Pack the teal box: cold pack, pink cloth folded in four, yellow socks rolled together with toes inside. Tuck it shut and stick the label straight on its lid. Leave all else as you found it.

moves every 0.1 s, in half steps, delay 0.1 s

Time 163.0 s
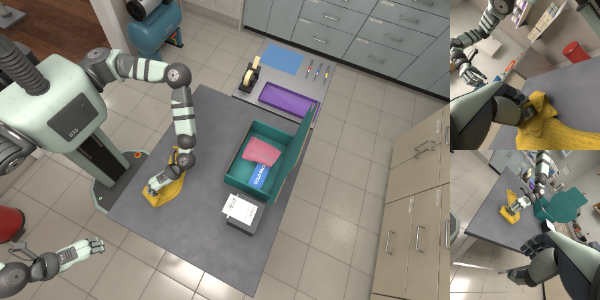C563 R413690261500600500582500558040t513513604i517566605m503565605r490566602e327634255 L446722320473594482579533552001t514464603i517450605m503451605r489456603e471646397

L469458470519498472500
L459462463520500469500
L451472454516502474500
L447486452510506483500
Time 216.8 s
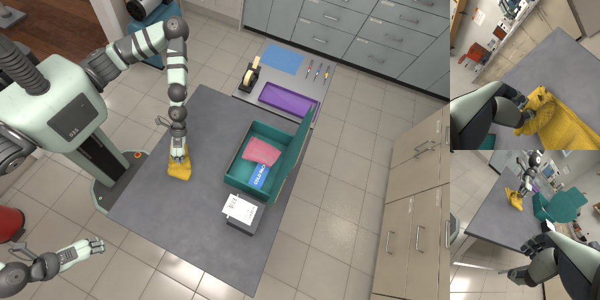C563 R412690261500600500582500558040t513513604i517566605m503565605r490566602e327634255 L467713351500600494499506600001t513468604i517454605m503454605r489458603e467634440

Lt501485494i499511496r500501500
hold
L500500503m501504498
Lr500501499
hold
L499504508497500500500t502484494
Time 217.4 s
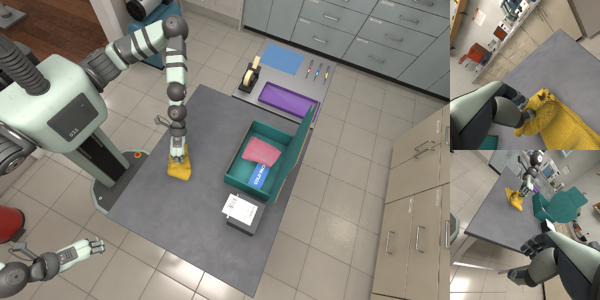C563 R413690261500600500582500558040t513513604i517566605m503565605r490566602e327634255 L467712350500600494499506600001t513468604i516454606m504454605r489459602e466632440

L499514516492500499500
L499526523487498499500
L498534526483498500500
L499536523483500500500
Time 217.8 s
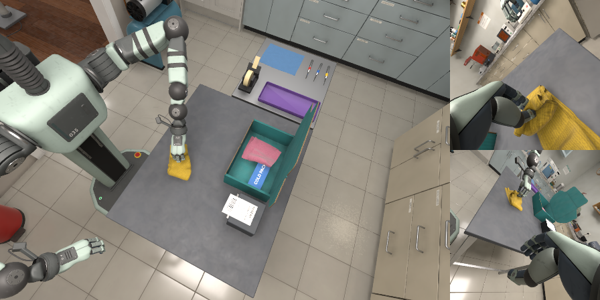C563 R412690261500600500582500558040t513513604i517566605m503565605r490566602e327634255 L467716353500599487498513599001t513468604i516454606m504454605r489459602e466636444

L499532516487500499500
L499522508493500500500t502487495i501510496m500503499r500499500
L498510504t501496498i501502498m499498500r500493501
Lt500506500i501493499m499492500r500490500
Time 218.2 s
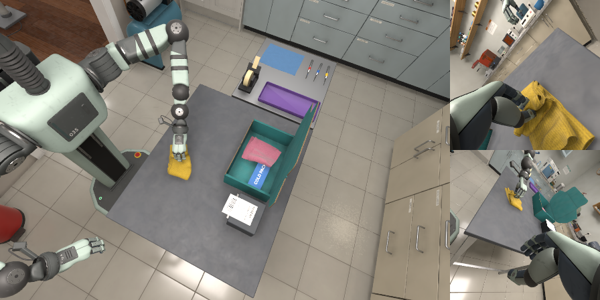C563 R413690261500600500582500558040t513513604i517566605m503565605r490566602e327634255 L467721355500598479498521598001t513468604i518454606m504454605r489458602e465643450

Lt499510501i500490500m500490501r500486501
Lt499511501i500490500m500491500r500491500
Li500493500m500495500r500494500
Lt500503500i500498500m500499500
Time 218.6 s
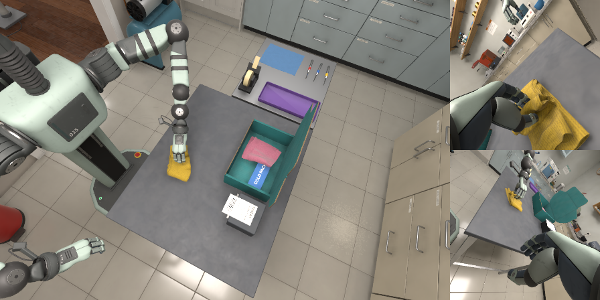C563 R413690261500600500582500558040t513513604i517566605m503565605r490566602e327634255 L467722355500598479498521598020t512477604i518444605m503444605r489445603e465644450

hold
L498492501t500503500i500498500m500497500r500496500
L498478501502500499500t500506500i500494500m500493500r500493500
L499464496506500498500t500509500i500490500m500490500r500491500
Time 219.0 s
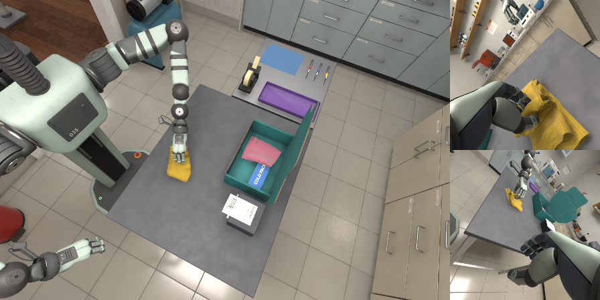C563 R413690261500600500582500558040t513513604i517566605m503565605r490566602e327634255 L467721355500598480498520598025t512480604i518442605m503442605r489442602e465643450

L500456486512500499500t500511500i500489500m500489500r500490500
L498464470520500501500t500512500i500489500m500489500r500489500
L499484454528500502500t500512500i500489500m500489500r500488500e524450405
L499500447530500501500t500512500i500489500m500489500r500488500
